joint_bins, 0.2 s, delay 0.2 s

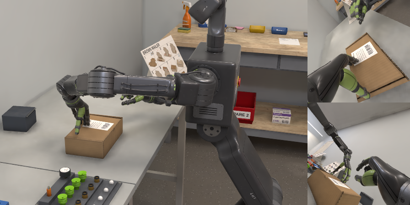R joints -9 31 -3 111 -43 41 82, 418 -139 988, 54 76 -35, 19 29 94, 0, tips 15 45 124, 21 74 125, 6 45 65, -10 42 58, -21 41 52. L joints 98 25 -115 74 -49 51 125, 530 68 946, -2 10 -99, -5 99 10, 96, tips 15 12 123, 21 -104 125, 4 -108 125, -12 -107 122, -28 -104 102. Torso joints 451. Base. Camera -148 1604 1704, 22 -90 -36, -97 -25 1

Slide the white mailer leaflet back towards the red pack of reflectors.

128 128 128 129 128 128 128 0 128 128 128 128 128 128 128 128 128 128 128 128 128 128 128 139 156 124 160 123 117 137 255 128 128 128 128 128 128 128 127 128 128 128 128 128 128 128 128 128 128 128
